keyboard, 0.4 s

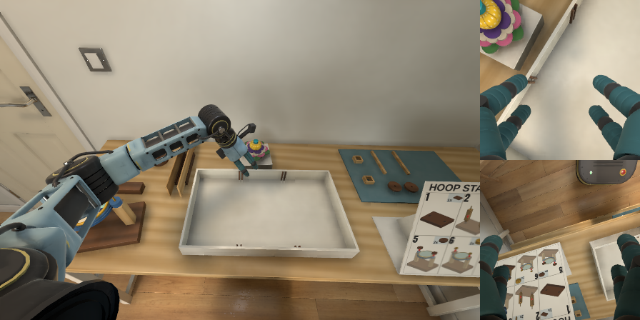R 426 310 36, 0 100 0, -94 0 34, 112, tips 19 -66 131, 19 66 131, -19 66 131, -19 -66 131. L 15 500 475, 37 91 22, 50 0 -87, 65, tips 19 40 131, 19 -40 131, -19 -41 131, -19 41 131. Base. Head 20 46. Camera 681, 0 72 70, 100 0 0

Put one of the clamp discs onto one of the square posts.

R> d1 L> d1 B 95 -71 -10.2
